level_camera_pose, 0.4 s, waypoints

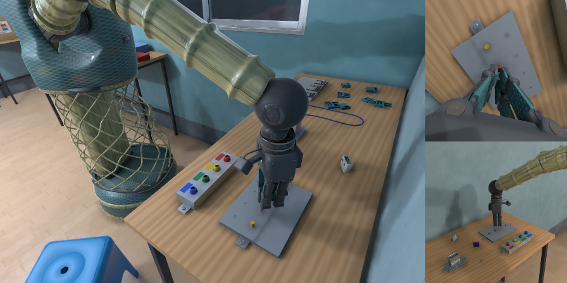R 101 412 361, 0 100 0, -12 0 99, 8. Camera 465, -4 57 82, 100 7 0
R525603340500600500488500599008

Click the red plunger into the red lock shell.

R522596347500600500513500599000
